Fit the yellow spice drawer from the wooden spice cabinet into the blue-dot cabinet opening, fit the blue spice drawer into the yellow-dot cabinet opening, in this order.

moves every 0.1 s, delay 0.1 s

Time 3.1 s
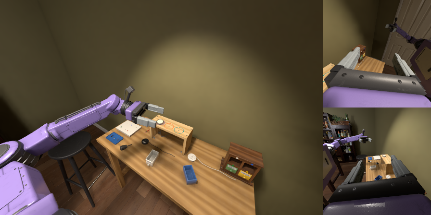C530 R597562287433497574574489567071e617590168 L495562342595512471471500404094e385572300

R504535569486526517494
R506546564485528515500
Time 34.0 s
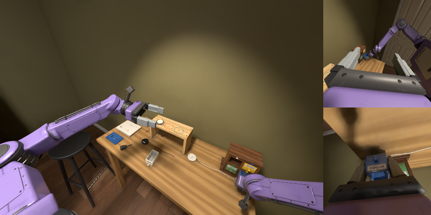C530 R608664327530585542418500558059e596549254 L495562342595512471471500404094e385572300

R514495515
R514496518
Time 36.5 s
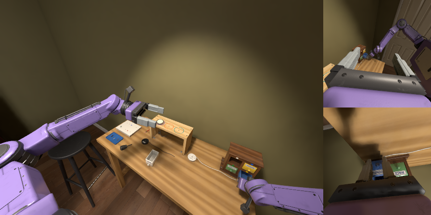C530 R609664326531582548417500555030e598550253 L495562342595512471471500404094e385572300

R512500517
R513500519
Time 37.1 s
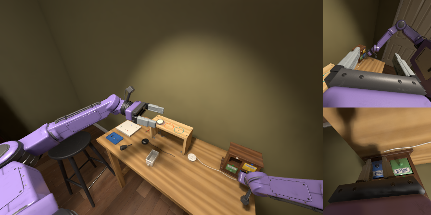C530 R614664334531582548417500555030e594552257 L495562342595512471471500404094e385572300

hold
hold
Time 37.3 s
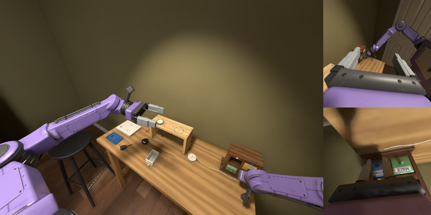C529 R615664336531582547417500555030e594552258 L495562342595512471471500404094e385572300

hold
hold
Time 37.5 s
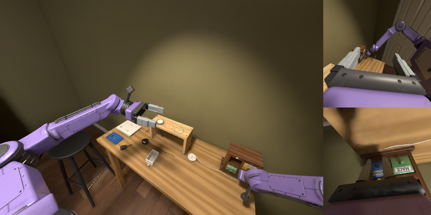C529 R615664336531582547417500555030e594552259 L495562342595512471471500404094e385572300

R495496492
R489491480501500499504
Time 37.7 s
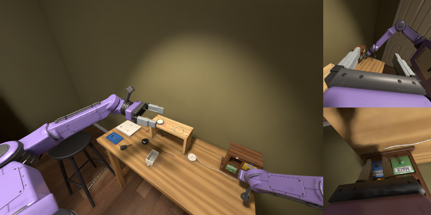C529 R615663335531582548417500555030e594552258 L495562342595512471471500404094e385572300

R482485462
R482479450501500500518
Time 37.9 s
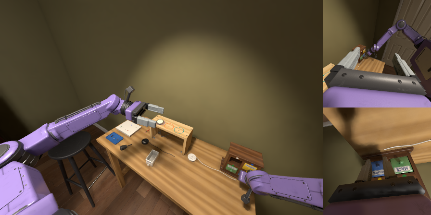C530 R612662330532582548417500555034e596549254 L495562342595512471471500404094e385572299

R493474442500500500500
R506472439500500500516e520468448
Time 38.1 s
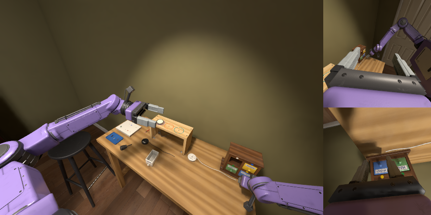C530 R611659324532582548417500555051e598547251 L495562342595512471471500404094e385572300

R518472439
R525473440500500500517
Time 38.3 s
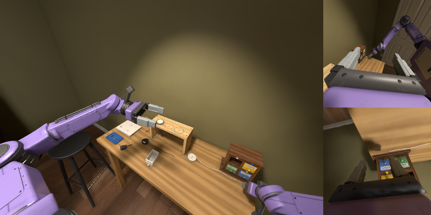C530 R613653312532581548417500555067e603539239 L495562342595512471471500404094e385572300

R528473440
R528473441499500501510
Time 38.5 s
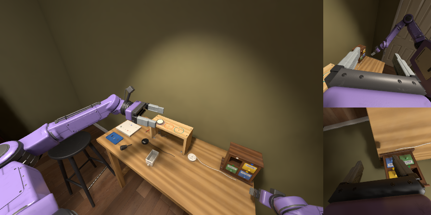C530 R617648303532581549417500555084e606535228 L495562342595512471471500404094e385572300

R524476447
R519480456e493480457
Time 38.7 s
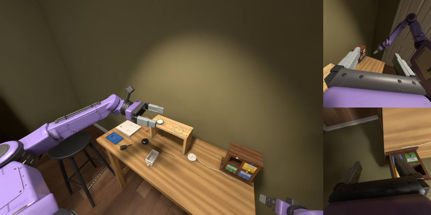C529 R621644294531582548416500555094e606532218 L495562342595512471471500404094e385572300

R513488472e493487473
R507494485e495492487
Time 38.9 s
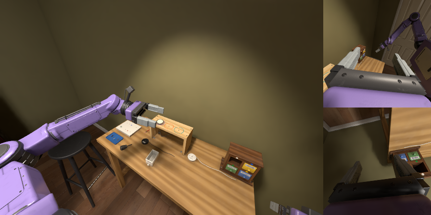C529 R624642289531582548417499555094e606529212 L495562342595512471471500404094e385572300

Re497497496
hold
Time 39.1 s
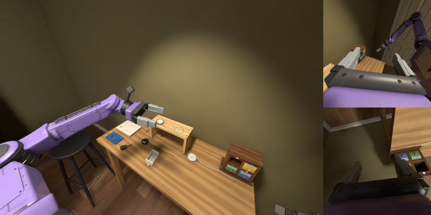C530 R624641287531582548417499555094e605529211 L495562342595512471471500404094e385572300

hold
hold
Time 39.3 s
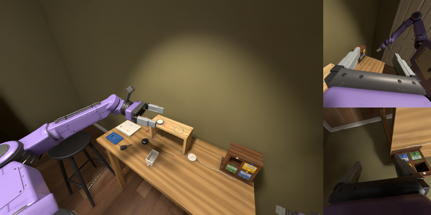C530 R625641287531582548417500555094e605528211 L495562342595512471471500404094e385572300

hold
hold
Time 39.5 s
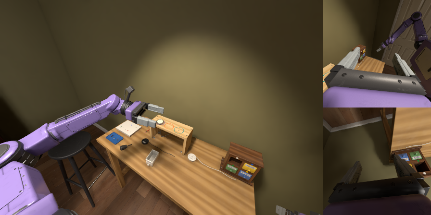C530 R625641287531582548417500555094e605528211 L495562342595512471471500404094e385572300

hold
hold
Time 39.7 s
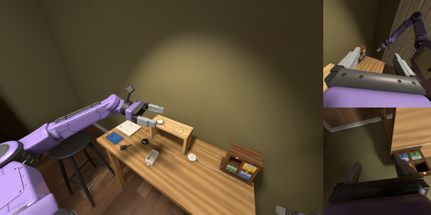C530 R625641287531582548417500555094e605528211 L495562342595512471471500404094e385572300

hold
hold
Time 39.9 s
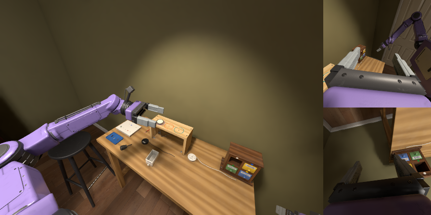C530 R625641287531582548417500555094e605528211 L495562342595512471471500404094e385572300

done
